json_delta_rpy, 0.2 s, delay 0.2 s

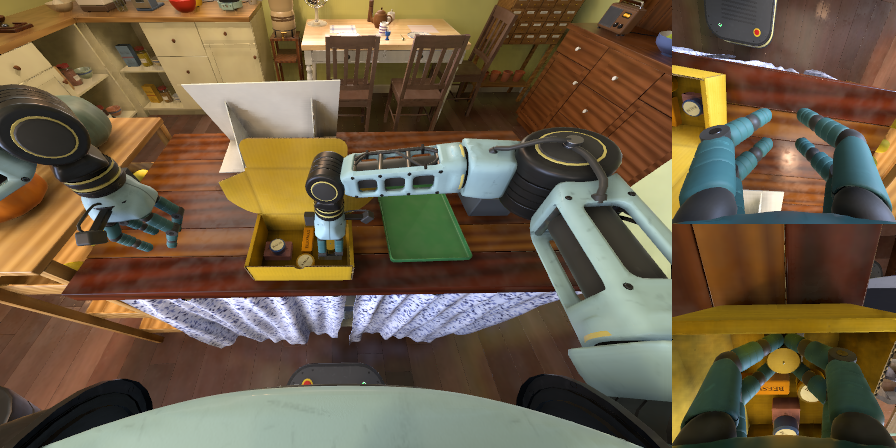R 417 9 940, 0 -2 -100, -100 1 0, 0, tips 19 -8 129, 19 8 129, -19 16 131, -19 -17 131. L 363 331 1067, 0 2 -100, -16 99 2, 25, tips 19 21 131, 19 -21 131, -19 -21 131, -19 21 131. Base. Head -1 54. Camera 127 1 1424, 59 -1 -81, -1 -100 0

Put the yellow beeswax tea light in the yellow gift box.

{"right": {"grip": 0.30, "thumb": {"thumb_x": -0.5, "thumb_y": -0.5, "thumb_z": -0.3}, "index": {"index_x": 0.0, "index_y": 0.2, "index_z": 0.5}, "middle": {"middle_x": 0.0, "middle_y": 1.3, "middle_z": 0.0}, "ring": {"ring_x": 0.0, "ring_y": -1.1, "ring_z": 0.0}}}
